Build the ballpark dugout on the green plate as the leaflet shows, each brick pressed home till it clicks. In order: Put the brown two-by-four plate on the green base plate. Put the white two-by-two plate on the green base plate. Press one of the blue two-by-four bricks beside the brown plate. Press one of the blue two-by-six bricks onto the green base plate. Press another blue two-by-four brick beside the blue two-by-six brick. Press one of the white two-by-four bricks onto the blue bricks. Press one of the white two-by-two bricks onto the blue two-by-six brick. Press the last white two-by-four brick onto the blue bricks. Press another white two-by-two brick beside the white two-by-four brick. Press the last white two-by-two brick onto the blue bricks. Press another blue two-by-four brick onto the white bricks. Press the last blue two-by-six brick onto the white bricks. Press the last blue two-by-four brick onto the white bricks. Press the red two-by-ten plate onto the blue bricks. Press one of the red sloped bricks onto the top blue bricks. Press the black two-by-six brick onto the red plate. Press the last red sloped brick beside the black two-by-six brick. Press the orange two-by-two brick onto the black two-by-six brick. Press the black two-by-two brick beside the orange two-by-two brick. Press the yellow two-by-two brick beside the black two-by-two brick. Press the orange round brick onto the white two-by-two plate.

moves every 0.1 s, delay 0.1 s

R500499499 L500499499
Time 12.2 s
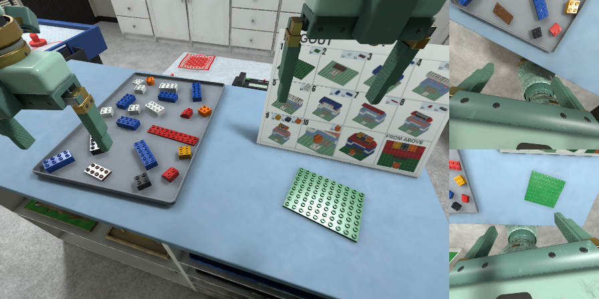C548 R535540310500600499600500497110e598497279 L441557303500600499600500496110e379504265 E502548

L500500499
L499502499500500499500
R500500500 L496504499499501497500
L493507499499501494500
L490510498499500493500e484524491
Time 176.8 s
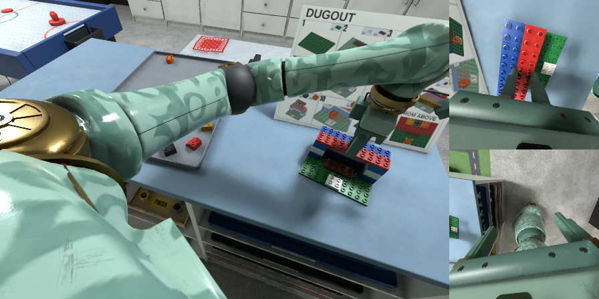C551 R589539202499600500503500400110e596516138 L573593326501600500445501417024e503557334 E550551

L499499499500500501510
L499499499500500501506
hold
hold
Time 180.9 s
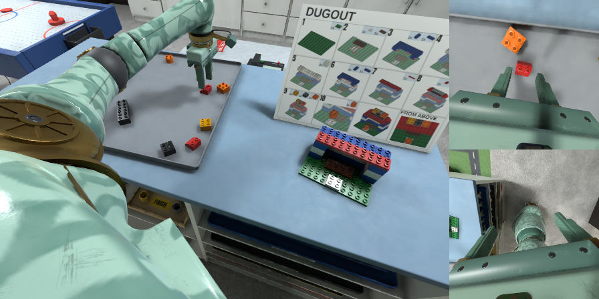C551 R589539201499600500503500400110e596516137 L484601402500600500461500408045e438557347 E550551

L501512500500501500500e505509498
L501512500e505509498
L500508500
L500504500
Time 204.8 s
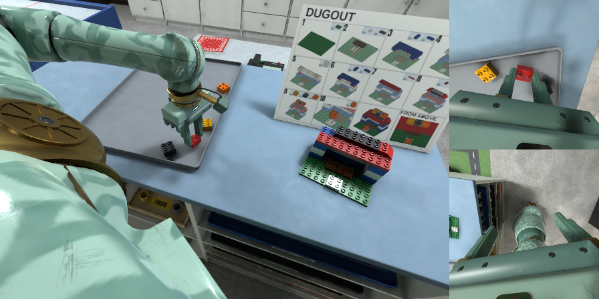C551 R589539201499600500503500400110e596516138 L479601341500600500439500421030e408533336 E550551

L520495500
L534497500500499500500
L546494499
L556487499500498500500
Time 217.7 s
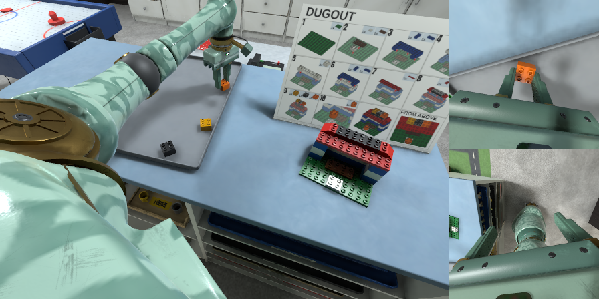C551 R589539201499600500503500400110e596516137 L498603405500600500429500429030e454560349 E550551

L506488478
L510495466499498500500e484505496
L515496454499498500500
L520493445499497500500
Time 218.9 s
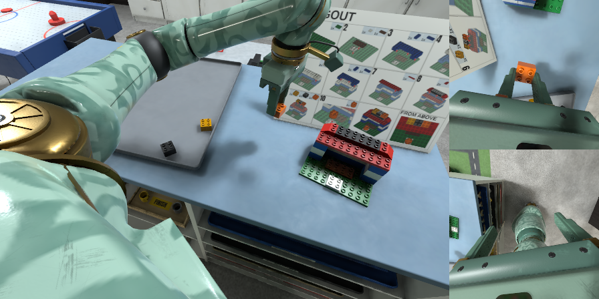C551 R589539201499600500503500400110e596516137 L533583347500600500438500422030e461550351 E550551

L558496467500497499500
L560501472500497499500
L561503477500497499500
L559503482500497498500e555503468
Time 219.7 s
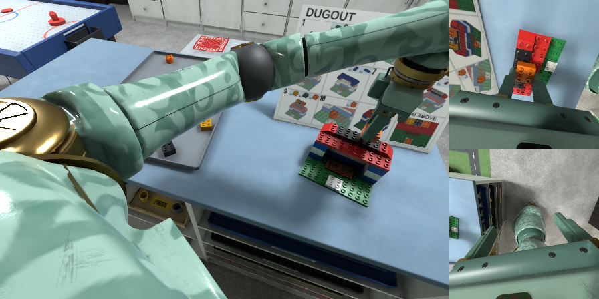C551 R589539202499600500503500400110e596516138 L580583328499600499445499417030e509547331 E550551

L508504499
hold
hold
L499500500
hold
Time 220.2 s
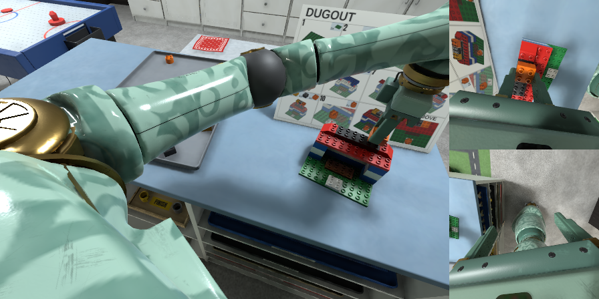C551 R589539202499600500503500400110e596516137 L583585328500600500445500417030e513548327 E550551

L500502500
L500504500500500499500
L499504500
L499503500
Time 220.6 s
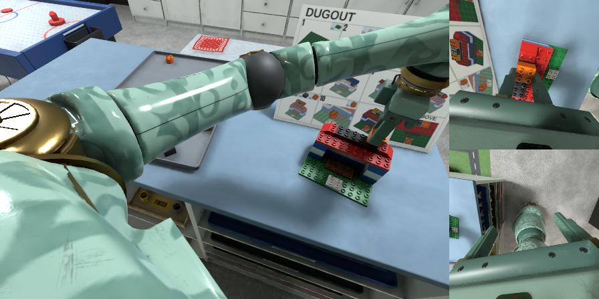C551 R589539202499600500503500400110e596516137 L583586328500600500445500417030e513549327 E550551

L499504500
L500504500
L500505500
L500507500
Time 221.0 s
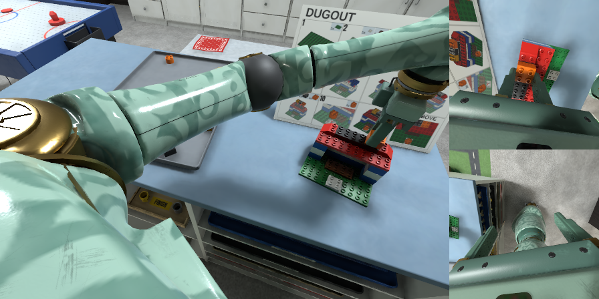C551 R589539202499600500503500400110e596516138 L583587328501600500445500417030e512550327 E550551

L500509500
L499509500
L499509500
hold
hold
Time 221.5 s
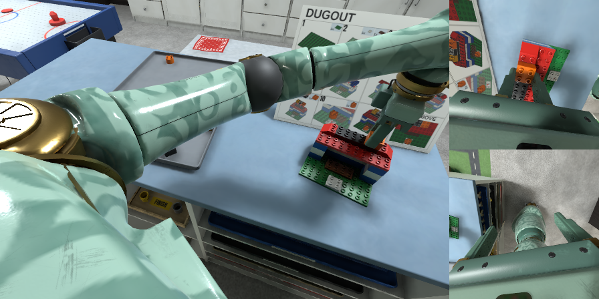C551 R589539202499600500503500400110e596516138 L583588328501600500445501417030e513550328 E550551

L499504500
L499500500500500501510
hold
L500498499
L499498499
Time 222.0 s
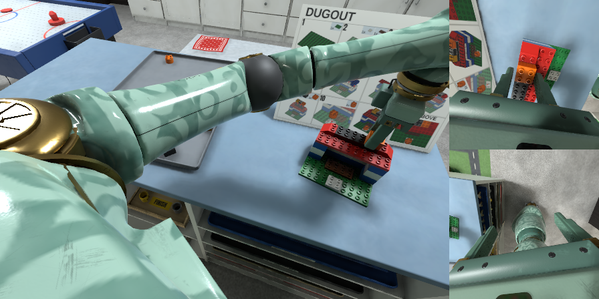C551 R589539201499600500503500400110e596516137 L583588328500600500445500417040e512550327 E550551

hold
hold
L500498500
L500492500
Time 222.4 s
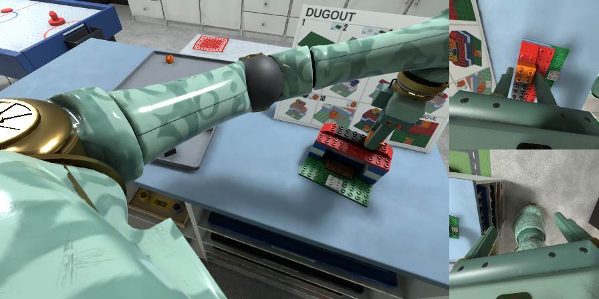C551 R589539202499600500503500400110e596516137 L583588328500600500445500417040e512550327 E550551

L499487499
L496486500
L491487501500501500500
L480492502500502500500
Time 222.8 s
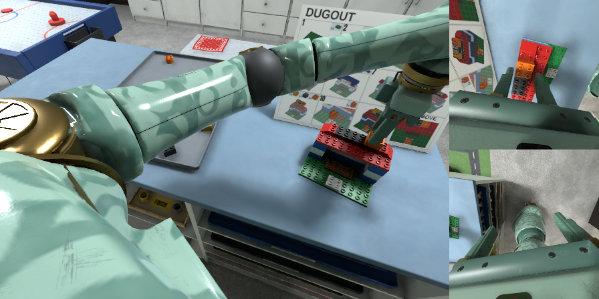C551 R589539202499600500503500400110e596516138 L582583328500600500445500417040e512547328 E550551

L469497502500503500506
L455498503499505500500
L444497504499507501500
L437496504500508501500
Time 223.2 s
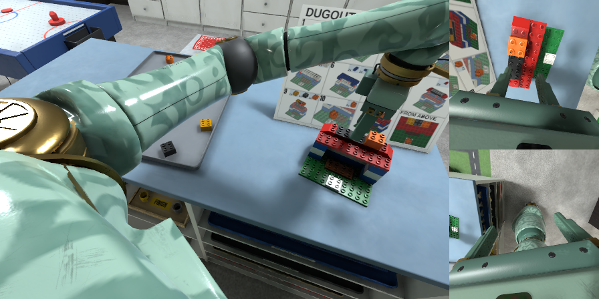C551 R589539201499600500503500400110e596516137 L569581329501600500440501420046e500547338 E550551

L434496504500508501500
L433500504499507501500
L433505504499507502500
L433513505499508502500
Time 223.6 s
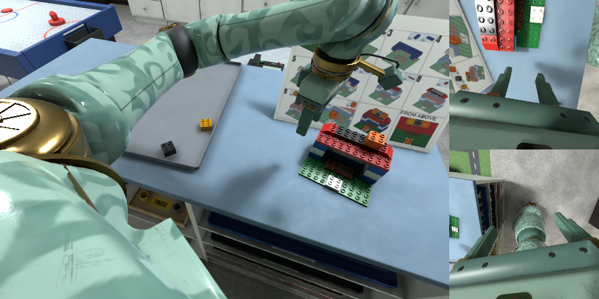C551 R589539202499600500503500400110e596516137 L541580331502600501431502427046e474547350 E550551

L433520505499508501500
L433527504499508501500
L433530504500508502500
L433529505500508502500
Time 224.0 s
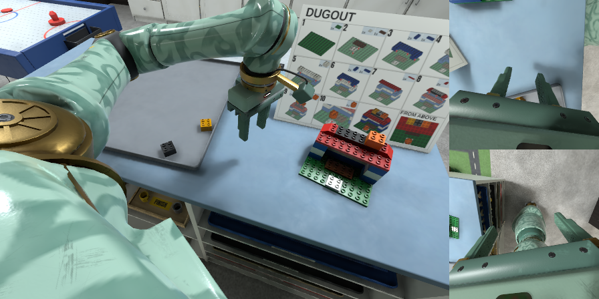C551 R589539201499600500503500400110e596516137 L512588333501600500423501436046e443551350 E550551

L433525505500508501500
L435518505500508500500
L439510504500508500500
L447504504500506501500
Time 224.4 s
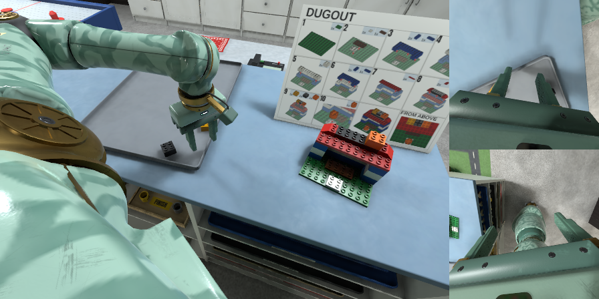C551 R589539201499600500503500400110e596516137 L483600335500600500416500446046e411536337 E550551

L458501503500505500500
L471500502
L483499501500502500500
L492500500
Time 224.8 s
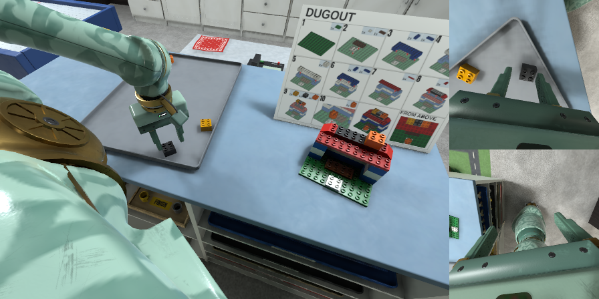C551 R589539202499600500503500400110e596516138 L464601337501600500412501452046e399515323 E550551

hold
hold
hold
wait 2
L500499501
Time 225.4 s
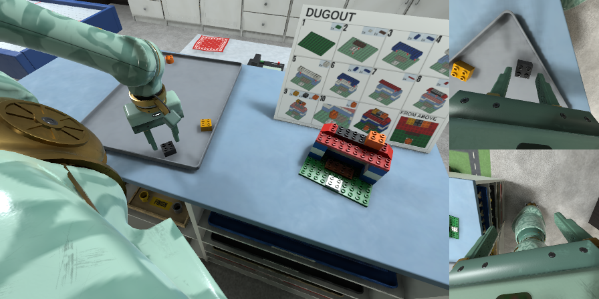C551 R589539202499600500503500400110e596516137 L462601337500600500412500453046e398513321 E550551

hold
hold
L500500499
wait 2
L500501500
L500503500
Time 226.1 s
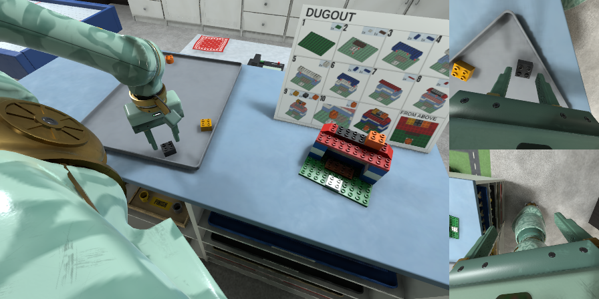C551 R589539202499600500503500400110e596516137 L462601337500600500412500453046e398514322 E550551

L500508500
L501513500
L501513500
L500509500
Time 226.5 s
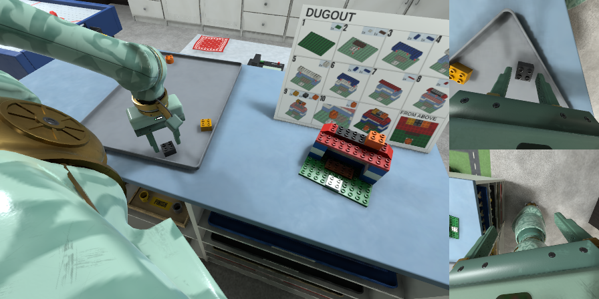C551 R589539202499600500503500400110e596516138 L462605337500600500412500453046e399515323 E550551

L499504499
L499502499500499500460
L500500500500499500460
L500500500500500500469
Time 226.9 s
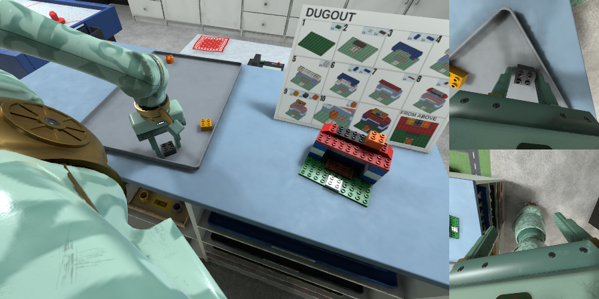C551 R589539202499600500503500400110e596516138 L462607337500600500412500453030e400517325 E550551

L500500500
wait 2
L500499500
L502497500
L506494499500499500500
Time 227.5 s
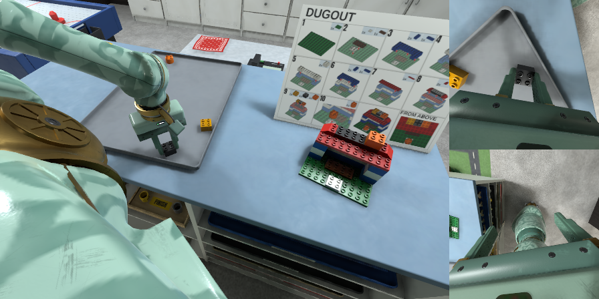C551 R589539202499600500503500400110e596516137 L462607337500600500412500453030e400517325 E550551

L516489499500498500500
L528486498500497500500
L540487498500495500500
L551488498500493500500
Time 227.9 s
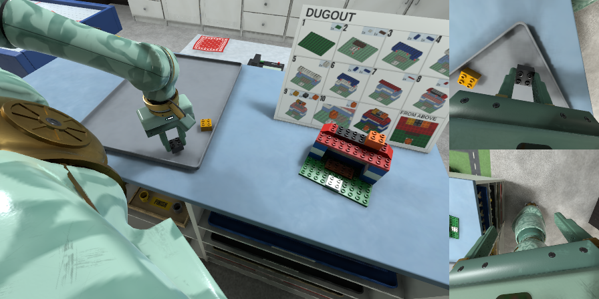C551 R589539202499600500503500400110e596516138 L470603337500600500413500450030e403521329 E550551

L558485497500492500500e547572536
L562481497500492500500e562566533
L565474497500493500500
L565470497500493500500
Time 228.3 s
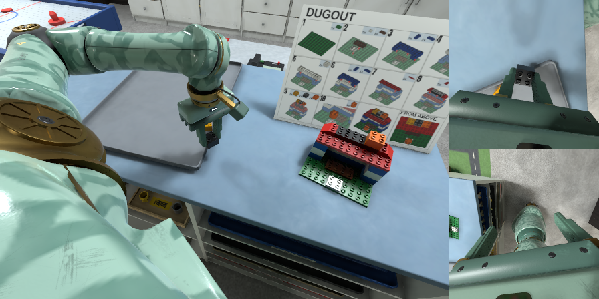C551 R589539201499600500503500400110e596516137 L494596335500600499420500440030e422548344 E550551

L564469497501492499500
L563470496501492499500
L563475496500493499500
L564482497500492499500e562481497
